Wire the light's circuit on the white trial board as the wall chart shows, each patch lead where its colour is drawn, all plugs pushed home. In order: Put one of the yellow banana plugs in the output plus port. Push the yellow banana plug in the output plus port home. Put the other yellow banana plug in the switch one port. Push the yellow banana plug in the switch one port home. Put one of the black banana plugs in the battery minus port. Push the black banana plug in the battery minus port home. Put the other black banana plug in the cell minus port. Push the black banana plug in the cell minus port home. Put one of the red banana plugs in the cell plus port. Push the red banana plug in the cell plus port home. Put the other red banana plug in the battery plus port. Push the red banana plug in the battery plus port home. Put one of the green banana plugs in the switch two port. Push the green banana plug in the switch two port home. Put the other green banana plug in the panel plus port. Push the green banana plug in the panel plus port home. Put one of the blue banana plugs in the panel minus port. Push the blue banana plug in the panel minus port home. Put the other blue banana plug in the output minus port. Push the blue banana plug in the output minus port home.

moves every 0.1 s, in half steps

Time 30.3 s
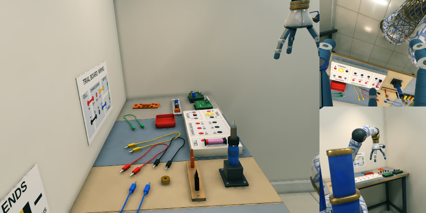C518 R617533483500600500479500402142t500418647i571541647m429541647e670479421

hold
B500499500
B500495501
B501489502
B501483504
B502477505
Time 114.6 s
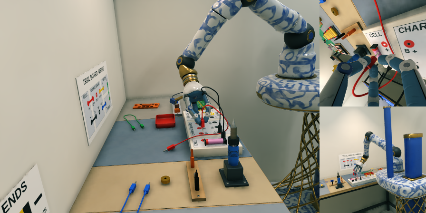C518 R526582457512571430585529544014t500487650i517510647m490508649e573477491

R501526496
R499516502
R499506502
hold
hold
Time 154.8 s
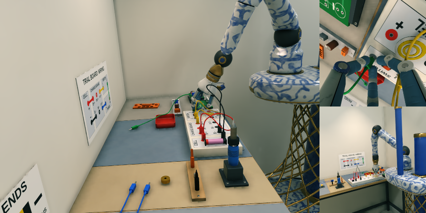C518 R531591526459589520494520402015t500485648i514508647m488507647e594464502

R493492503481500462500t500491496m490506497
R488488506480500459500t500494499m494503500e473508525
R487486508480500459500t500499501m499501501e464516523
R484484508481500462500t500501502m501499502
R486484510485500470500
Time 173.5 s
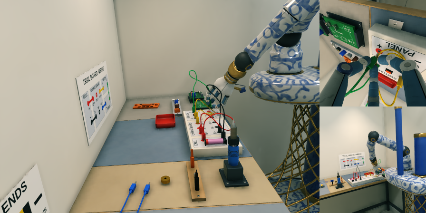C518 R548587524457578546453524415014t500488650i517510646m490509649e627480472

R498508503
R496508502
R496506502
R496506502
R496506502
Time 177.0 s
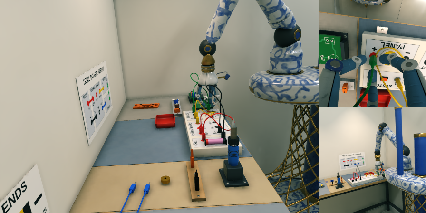C518 R545590527500600500460500408029t500478646i520511647m481511647e589457525

R497522500500482500500
R495516497500460500500
R495510494500440500500
R493504490500428500500
R491502489500426500500
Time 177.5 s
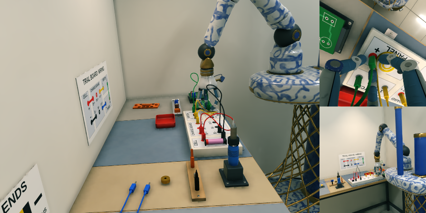C518 R544593526500600500505500400028t500478646i519511647m481511647e585459528

R490498486500426500500e494502508
R492496487500434500500
R495496489499458502500
R500494497499486502500
R507486507500516500500
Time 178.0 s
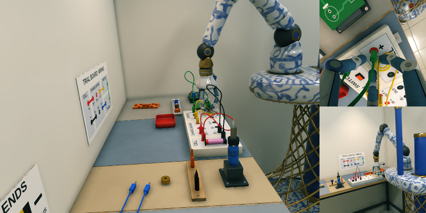C518 R543592524499600500542500409028t500478646i519511647m481511647e584459530

R513478516500540500500
R514476518500548500500
R512476514500544500500
R508484506501526498500
hold
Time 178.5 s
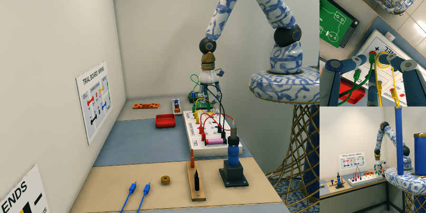C518 R545586527500600500511500401028t500478646i519511647m481511647e589455529

R499500502500502500500
hold
hold
Ri499499500m501500500
R501500498t500505500i495497500m505498500
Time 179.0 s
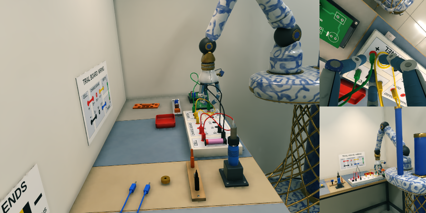C518 R545587527500600500510500401028t500478646i519511647m481511647e589455529

R501502498500502500500
R501504498500512500500t500505500i495497500m505497500
R500504500500522500500t500505500i495497500m505497500
R500506500500530500500t500505500i495497500m505497500
R500506500500536500500t500505500i495497500m505497500
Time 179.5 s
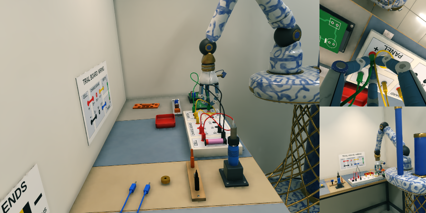C518 R546588527500600500493500400011t500486647i511506647m488507647e589456528

R500506500500538500500t500505500
R500506500500532500500t500506497i492495495m508495495
R501510498500520500500t500506497i491495495m509495495
R501514498
R501518498
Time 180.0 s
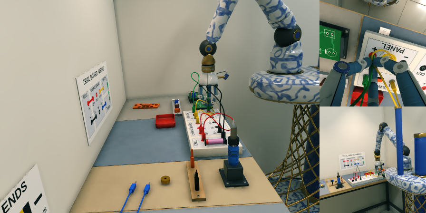C518 R545589527499600500474500404005t500489646i509504646m491506646e588457526

R500520500
R500516500
R500512500
R500504500
R500496500
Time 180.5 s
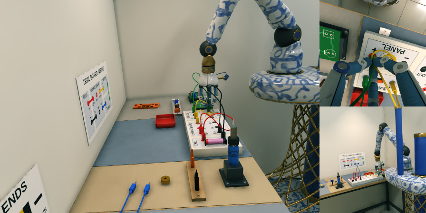C518 R545590527499600500474500404005t500489646i508504646m491506646e588457526

R500494500
hold
Rt500504498m507495496
Rt500505498i492496496m508494496
Rm509494495
Rt500501499i496499497m504497497
R502498501t500493500i506505499m495502499
R502494501t500487501i512508500m488506500
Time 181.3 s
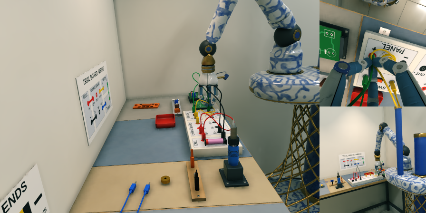C518 R545589527500600500474500403004t500489645i508504645m491505646e588457526

R500488500t500486502i513509502m488507501
R500470500t500492501i509506502m490506501e521484495
R500446500m496502501e538472498
R500420500i501500500
R500400500
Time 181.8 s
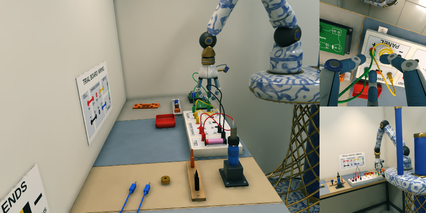C518 R546578527499600500474500403031t500477647i520512647m479512647e596451526

R500390500
R500386500
R502386501
R500386503
R500396500
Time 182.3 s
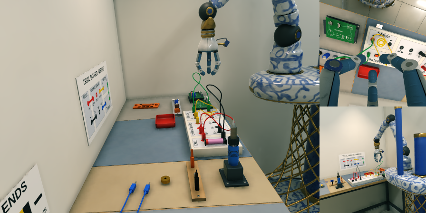C518 R546549527499600500474499403031t500477647i520511647m479512647e614441534

R500410500
R500432500
R500450500
R498474499
hold
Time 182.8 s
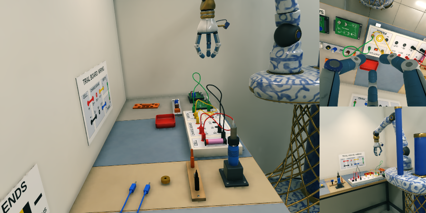C518 R546533527499600500474500403031t500477647i520511647m479512647e621439538

hold
R499500502
hold
B501503500
B501507500
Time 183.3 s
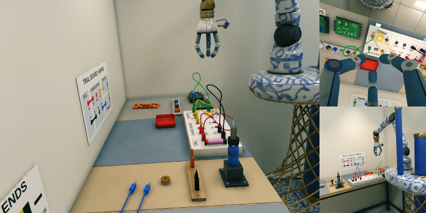C518 R545533527500600500474500403031t500477647i520511647m479512647e620439537

B502513500
B504518500
B505523500
B506528500
B507533500
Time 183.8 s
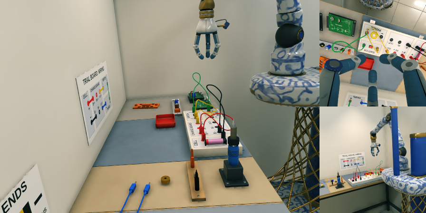C518 R543533517500600500474500403031t500477647i520511647m479512647e618439527

B508537500
B509542500
B510546500
B510549500
B511552500
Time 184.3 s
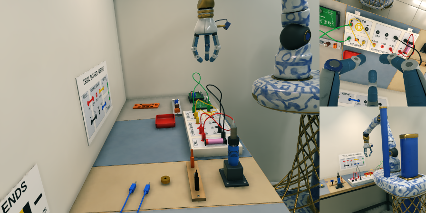C518 R538533494500600500474500403031t500477647i520511647m479512647e613439505

B511556500
B512559500
B513560500
B513561500
B513563500
